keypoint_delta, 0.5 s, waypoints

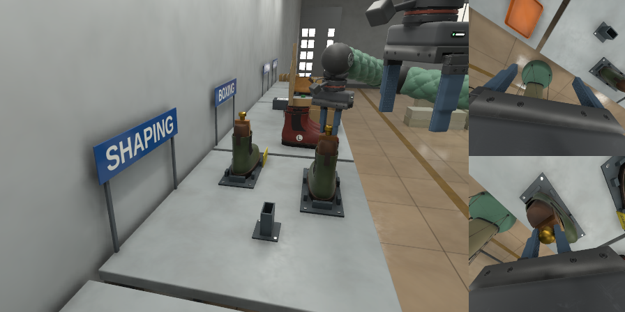R 292 259 918, 0 100 0, -76 0 65, 29. L 260 100 450, 0 100 0, -11 0 99, 110. Camera 502, 0 35 94, 100 0 0

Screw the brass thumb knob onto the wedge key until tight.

R500500500454500496546500504 L500500500
